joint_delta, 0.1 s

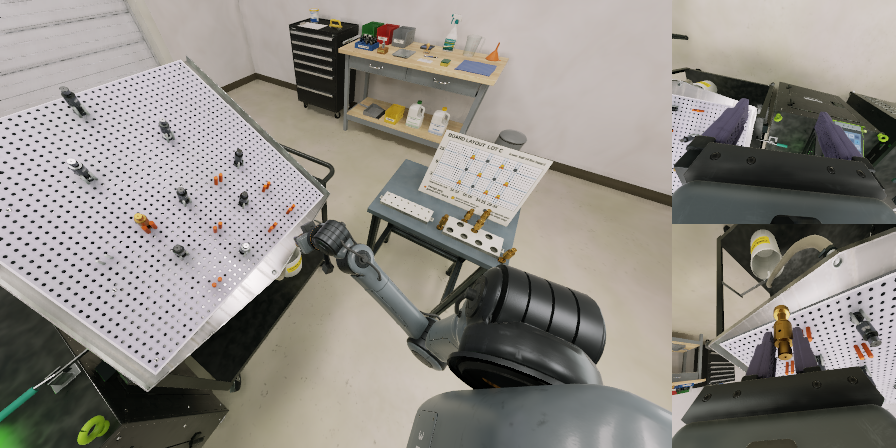R joints -4 4 12 128 -6 -82 18, 495 -358 1016, 66 -19 -73, 34 94 6, 26. L joints -11 146 40 115 -75 55 149, 383 261 1338, 0 0 -100, 0 100 0, 94. Torso joints 485. Base. Head -60 52. Camera 198 -65 1611, 31 -53 -79, -86 -51 0

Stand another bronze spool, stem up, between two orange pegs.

R539499436488475500482475 L500500499499500500499500 B500500500 E501500
